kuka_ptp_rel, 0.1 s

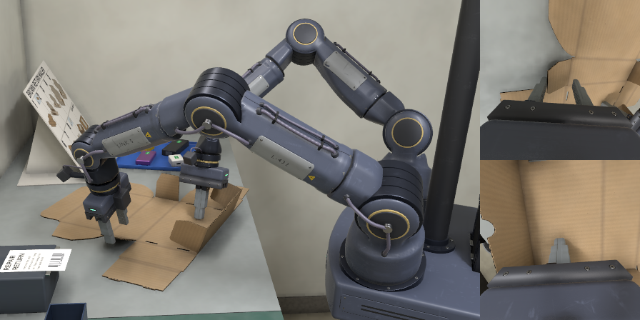R joints -1 56 19 88 -31 43 -54, 513 -19 17, 0 26 -97, 100 1 1, 0. L joints 6 58 6 60 -9 62 3, 626 175 45, 1 -30 -95, 2 -95 30, 50. Torso joints 486. Base. Camera 20 1105 632, 31 -88 -36, -94 -34 4

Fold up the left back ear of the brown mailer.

L: PTP_REL {A1 -0.93, A2 -0.31, A3 0.10, A4 -0.25, A5 0.18, A6 0.62, A7 0.92}
L: GRIP(50.0)
